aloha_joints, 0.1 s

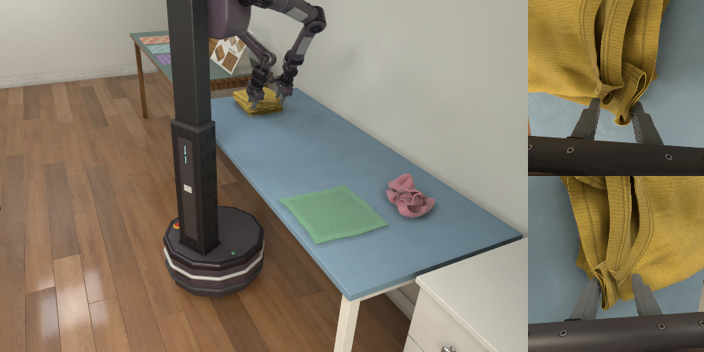R joints 66 19 -125 67 -16 -1 -11, 508 -43 847, 21 40 -89, 43 79 45, 39. L joints 57 -9 -121 60 -75 -35 145, 367 35 848, 21 39 -90, -43 -79 -45, 38. Torso joints 941. Base. Camera -1407 -1256 1686, 72 49 -50, 57 -82 2
[0.991, -0.160, -2.109, 1.055, -1.312, -0.610, 2.523, 0.35, 1.150, 0.337, -2.176, 1.166, -0.286, -0.021, -0.194, 0.35, 0.941, 0.000, 0.000, 0.000]

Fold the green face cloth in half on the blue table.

[0.999, -0.140, -2.090, 1.087, -1.288, -0.594, 2.505, 0.37, 1.168, 0.330, -2.181, 1.178, -0.344, -0.037, -0.176, 0.36, 0.941, 0.000, 0.000, 0.000]
